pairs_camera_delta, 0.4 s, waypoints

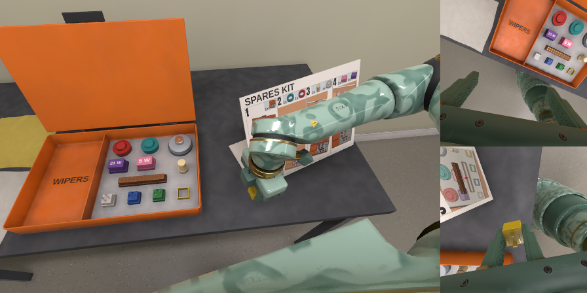R 91 110 518, 0 58 81, 38 75 -54, 27. L -463 -30 290, 0 58 81, 96 -24 17, 110. Base. Head -17 54. Camera 619, 0 -58 -81

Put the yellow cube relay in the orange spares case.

R: position x=-149 y=-23 z=+18 rotation rx=+0.4 ry=+7.4 rz=+11.3 grip=-6 | L: position x=+0 y=+0 z=+0 | base forward=+0 left=+0 turn_left=+0.0 | head pan=+0.1 tilt=+0.0
